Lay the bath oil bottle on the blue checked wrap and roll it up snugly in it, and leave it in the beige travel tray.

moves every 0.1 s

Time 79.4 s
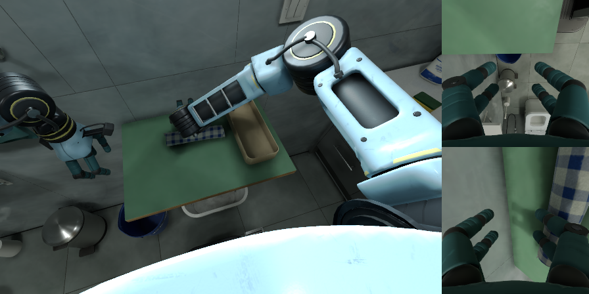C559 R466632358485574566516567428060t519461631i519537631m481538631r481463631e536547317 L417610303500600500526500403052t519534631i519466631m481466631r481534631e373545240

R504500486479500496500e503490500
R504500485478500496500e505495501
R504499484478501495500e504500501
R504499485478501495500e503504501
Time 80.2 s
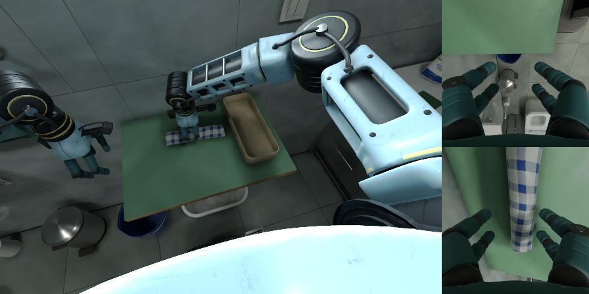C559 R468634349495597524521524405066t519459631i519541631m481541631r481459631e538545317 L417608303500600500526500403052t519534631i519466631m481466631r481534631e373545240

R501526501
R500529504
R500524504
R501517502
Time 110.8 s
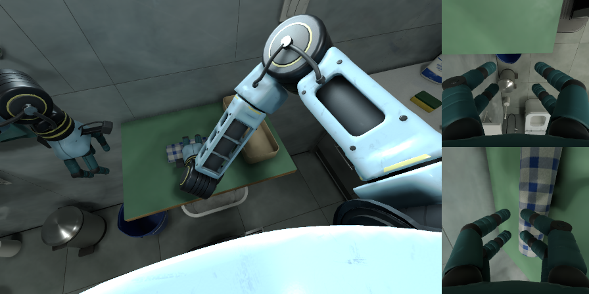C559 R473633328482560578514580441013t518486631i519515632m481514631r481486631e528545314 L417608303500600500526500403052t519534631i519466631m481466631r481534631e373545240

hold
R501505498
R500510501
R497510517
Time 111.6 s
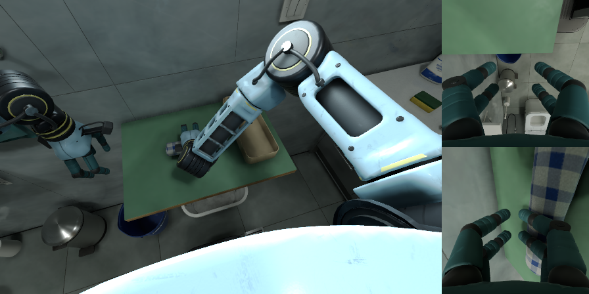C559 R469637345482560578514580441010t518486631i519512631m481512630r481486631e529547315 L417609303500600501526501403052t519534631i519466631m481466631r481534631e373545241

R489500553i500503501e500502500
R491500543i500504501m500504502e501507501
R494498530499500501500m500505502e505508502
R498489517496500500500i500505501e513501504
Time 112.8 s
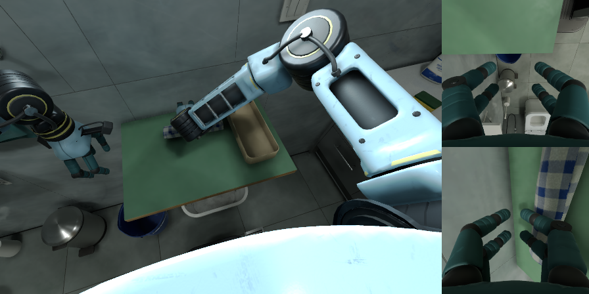C559 R466631360483567572515574435013t518486631i519515631m481514631r481486631e534544316 L417608303500600500526500403052t519534631i519466631m481466631r481534631e373545240

hold
hold
hold
hold
R501500499496501499500t500494500i500505500m500505500r500494500
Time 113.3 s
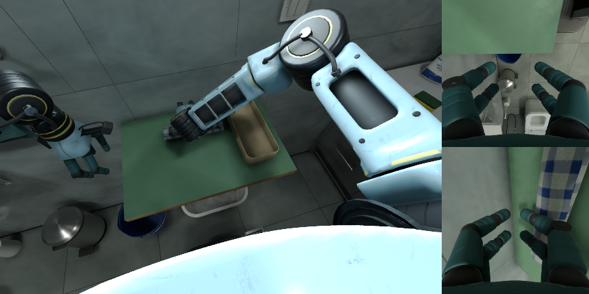C559 R466631360483567572515574435013t518486631i519514631m481514631r481486631e534544316 L417608303500600500526500403052t519534631i519466631m481466631r481534631e373545240

R501500499492501498500t500483500i500517500m500517500r500483500e505502501
R501500498487501497500t500476500i500524500m500524500r500476500e509503502
R502500498483500496500m500520500
R502500498480500496500i500512499
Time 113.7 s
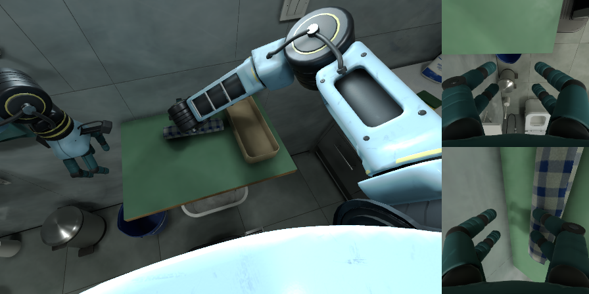C559 R466631359486576563517565426055t518464632i519534632m481534631r481466631e536544317 L417608303500600500526500403052t519534631i519466631m481466631r481534631e373545240

R502500498479500496500
R501500498479500496500
R501500498479501496500
R501501498479501496500
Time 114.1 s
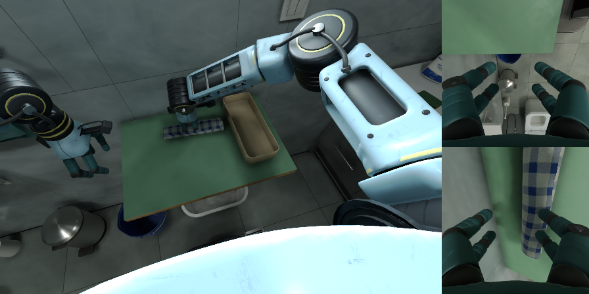C559 R466631358491590542520543412063t518461631i519539631m481539631r481461631e537545317 L417608303500600500526501403052t519534631i519466631m481466631r481534631e373545240

R501501498479501496500
R501501497479500496500
R501501497479500496500
R501503498480500496500
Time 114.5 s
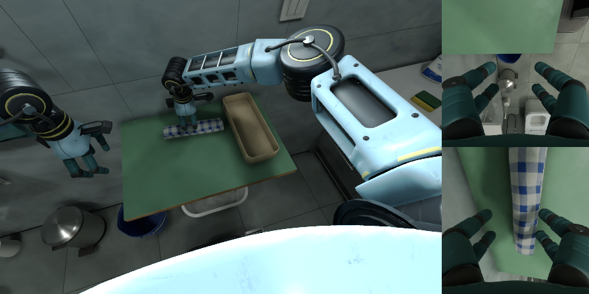C559 R466632357496598518520518404063t518461631i519540631m481539631r481461631e534550316 L417608303500600500526501403052t519534631i519466631m481466631r481534631e373545240

R501507498482500496500
R502516498488500498500
R502524497493500499500
R502529498
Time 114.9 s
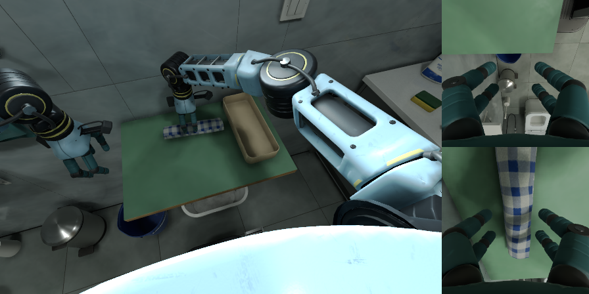C559 R466637357500600500521500402063t518461631i519540631m481539631r481461631e526558313 L417608303500600500526501403052t519534631i519466631m481466631r481534631e373545240

R502528499
R502522499
R502514499
R502507499
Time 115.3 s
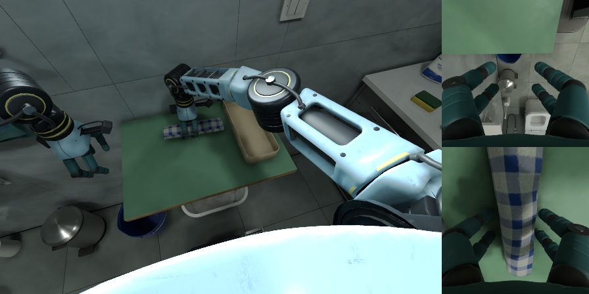C559 R467645357500600499520499402063t518461631i519540631m481539631r481461631e522564310 L417608303500600500526501403052t519534631i519466631m481466631r481534631e373545240

hold
hold
hold
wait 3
R502498498
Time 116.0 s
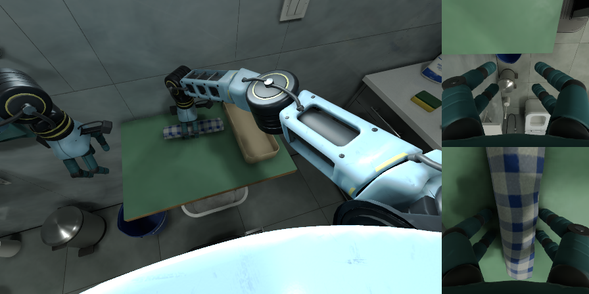C559 R466646357500600500521500402063t518461631i519540631m481539631r481461631e522565310 L417608303500600500526500403052t519534631i519466631m481466631r481534631e373545240

hold
hold
hold
Rt500506500i500494500m500494500r500506500
Rt500512500i500488500m500488500r500512500
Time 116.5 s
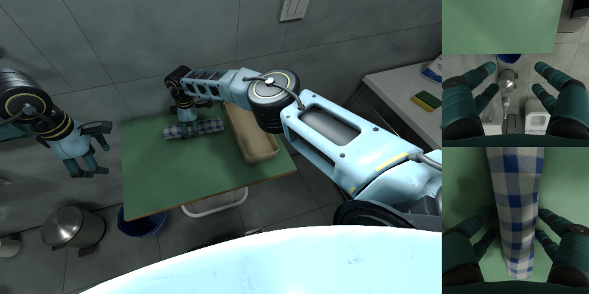C559 R466646356500600500521500402061t518462631i519539631m481539631r481462631e522564310 L417608303500600500526500403052t519534631i519466631m481466631r481534631e373545240

Rt500512500i500488500m500488500r500512500
Rt500511500i500488500m500488500r500512500
Rt500504499i500494499m500494499r500506499
Rt500514496i500480494m500480494r500520494
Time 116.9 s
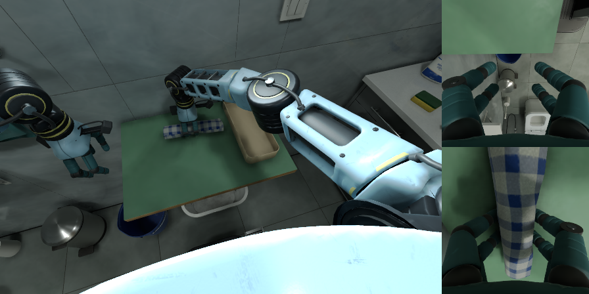C559 R467646356500600500521500402037t518474631i519527631m481527631r481474631e522564310 L417608303500600500526500403052t519534631i519466631m481466631r481534631e373545240

Rt500523491i500467486m500467486r500532486
Rt500525490i500464484m500464483r500536483
R502498498
R502494498500501500500t500522492i500466485m500466485r500533485
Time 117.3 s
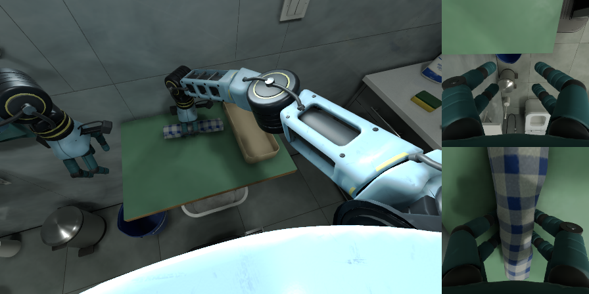C559 R467646356500600500521500402033t518477630i519525631m481525631r481476630e522564310 L417608303500600500526500403052t519534631i519466631m481466631r481534631e373545240

R502488497500503500500
R503477496500508500500
R504468493500514500500
R506463492500519500500m500467485r500532486
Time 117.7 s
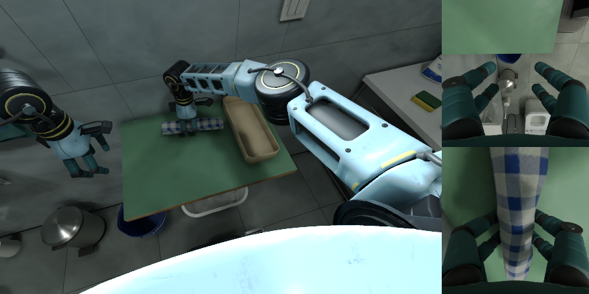C559 R467640355500600500513500401033t518477630i519525631m481525631r481476630e526560312 L417608302500600500526500403052t519534631i519466631m481466631r481534631e373545240

R510464492500522500500t500521492i500467486
R518473496500523500500
R526482500500523500500
R532490503499523500500
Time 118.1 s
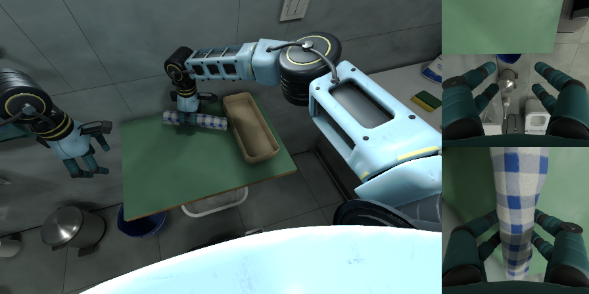C559 R472630354500600501486501401033t518477630i519525631m481525631r481476630e535552316 L417608303500600500526500403052t519534631i519466631m481466631r481534631e373545240

R535493504499523500500
R536495504499523500500
R536495504500523500500
R536496504500524500500e526489502
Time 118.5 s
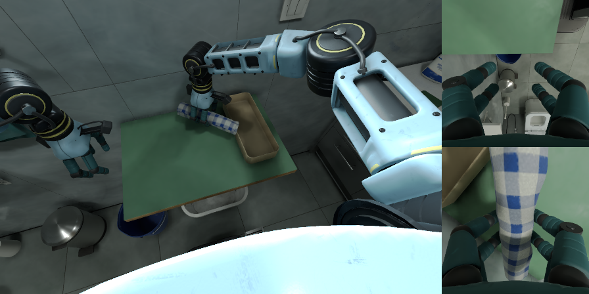C559 R483628356500600500459500409033t518477630i519525631m481525631r481477630e547548318 L417608302500600500526500403052t519534631i519466631m481466631r481534631e373545240

R536496504500524500500e526490501
R536497504499524500500
R537499504499523500500m500467486
R538500504499523500500
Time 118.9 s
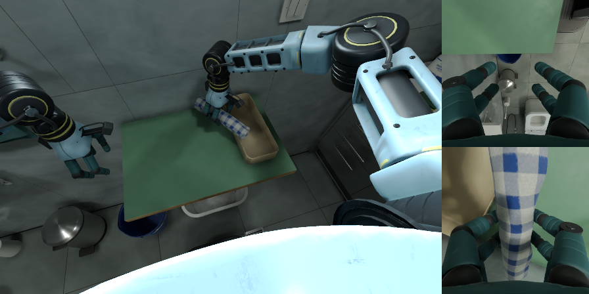C559 R496629358499600500435500424033t518477630i519525631m481525631r481477630e557546318 L417609303500600501526501403052t519534631i519466631m481466631r481534631e373545240

R538502504500523499500
R538503504500523499500r500531486
R538503504500523499500
R538503505500523500500
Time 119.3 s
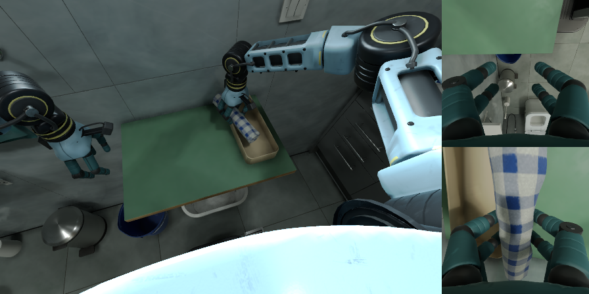C559 R509630359500600500416500445032t518477630i519525631m481525631r481477630e566545317 L417609303500600500526500403052t519534631i519466631m481466631r481534631e373545240

R537503505500523500500
R531502504500519500500m500468486
R523501502500515500500t500520493
R513500500
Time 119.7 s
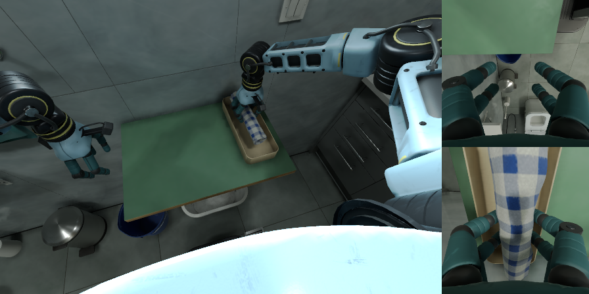C559 R520631361500600500406500467032t518477630i519525631m481525631r481477630e573545315 L416609303500600500526500403052t519534631i519466631m481466631r481534631e372545240

Ri500468486
hold
Rr500530487
hold
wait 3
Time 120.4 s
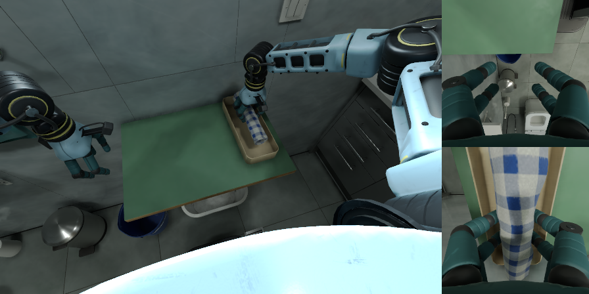C559 R521632361500600500405500470032t518477630i519525631m481525631r481477630e574545314 L416609303500600500526500403052t519534631i519466631m481466631r481534631e373545240

R499499499
hold
hold
hold
R500506499
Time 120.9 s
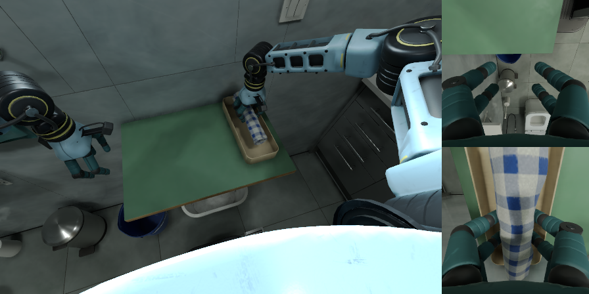C559 R521632361500600500405500470032t518477630i519525631m481525631r481477630e574545315 L417609303500600500526500403052t519534631i519466631m481466631r481534631e373545240

R500515499
R501525499
R501529499
R501527499
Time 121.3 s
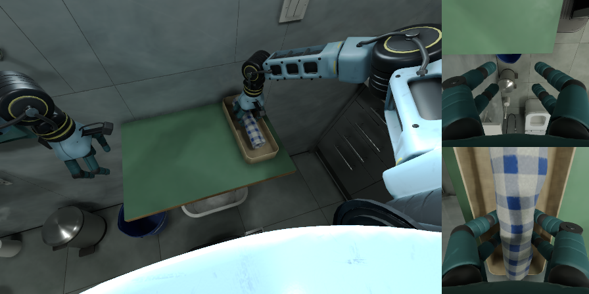C559 R521639362500600500405500470032t518477630i519525631m481525631r481477630e572549315 L416609303500600500526501403052t519534631i519466631m481466631r481534631e373545240

R500522498
R500515498
R500510498
hold
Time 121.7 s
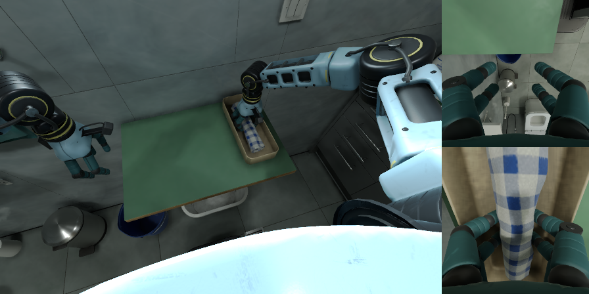C559 R521646361500600500405500470032t518477630i519525631m481525631r481477630e570553316 L417609303500600500526501403052t519534631i519466631m481466631r481534631e373545240

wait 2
Ri500468487
R501498500t500513496i500477492m500477492r500521492
R501496499t500498500i500496499m500496499r500502499
R501494499t500488501i500509500m500509500r500489500
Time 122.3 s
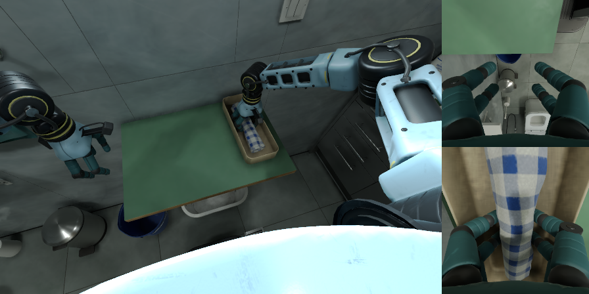C559 R521646361500600500405500470034t518476630i519525631m481525631r481476630e570553316 L416609303500600500526500403052t519534631i519466631m481466631r481534631e373545240

R500493499t500487501i500511500m500512500r500487500
R500492499t500488501i500513500m500513500r500487501
R499492499t500496500i500506500m500507500r500494500
R499490499m500502500r500498500
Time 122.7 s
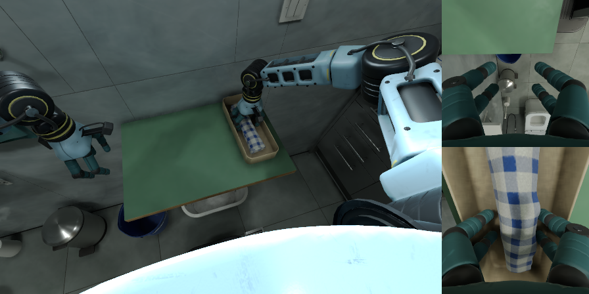C559 R520644362500600500405500470058t518462631i519537631m481537631r481463631e571552316 L417609303500600500526501403052t519534631i519466631m481466631r481534631e373545240

R499483499i500499500m500499500r500501500
R500474498t500501500e503485499 Le501500502
R500464497
R501457495
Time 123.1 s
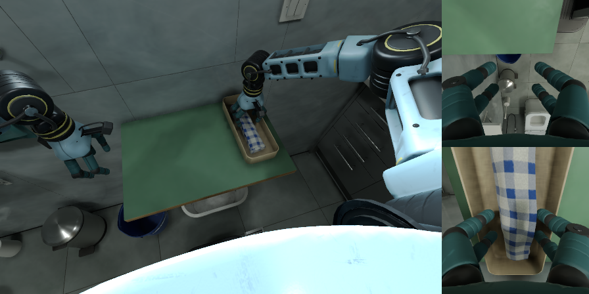C559 R520635361500600501405500470057t518464631i519536631m481536631r481464631e573546315 L417608303500600500526500403052t519534631i519466631m481466631r481534631e373544240

R503455487
R506457477
R509460467
R510463462499500500500
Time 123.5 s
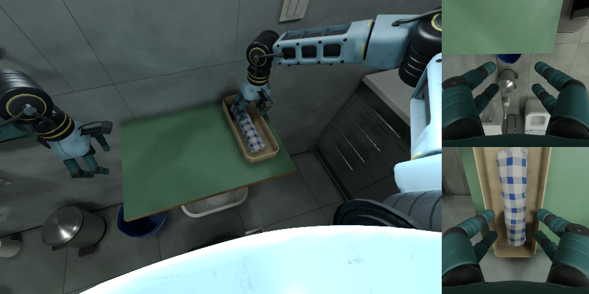C559 R522620355500600501405500470056t518464631i519536631m481536631r481464631e580539311 L417608303500600500526500403052t519534631i519466631m481466631r481534631e373544240

R509469464
R507476471
R504486483
R502493492
